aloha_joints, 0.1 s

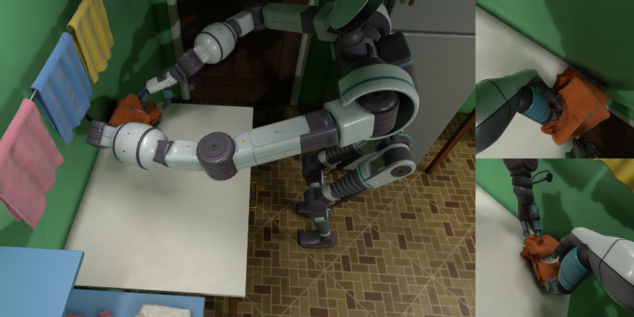R joints 93 43 -74 104 -150 58 -124, 839 -93 883, 25 5 -97, 94 23 25, 53, tips 21 22 153, 30 95 154, 6 95 155. L joints 106 18 -86 40 117 -72 74, 933 20 858, -33 -88 -34, -36 -22 91, 0, tips 19 -47 154, 35 -61 154, 5 -65 155. Torso joints 417. Base. Camera 459 951 1963, 1 -59 -81, -100 -4 1
[1.843, 0.320, -1.496, 0.700, 2.040, -1.263, 1.285, 0.00, 0.019, -0.047, 0.154, 0.035, -0.061, 0.154, 0.005, -0.065, 0.155, 1.627, 0.744, -1.298, 1.813, -2.609, 1.012, -2.162, 0.45, 0.021, 0.022, 0.153, 0.030, 0.095, 0.154, 0.006, 0.095, 0.155, 0.417, 0.000, 0.000, 0.000]

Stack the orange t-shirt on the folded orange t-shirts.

[1.843, 0.320, -1.496, 0.700, 2.040, -1.264, 1.284, 0.00, 0.024, -0.078, 0.141, 0.028, -0.044, 0.147, 0.006, -0.054, 0.150, 1.608, 0.738, -1.304, 1.795, -2.633, 0.991, -2.156, 0.45, 0.021, 0.021, 0.153, 0.030, 0.095, 0.154, 0.006, 0.095, 0.155, 0.417, 0.000, 0.000, 0.000]
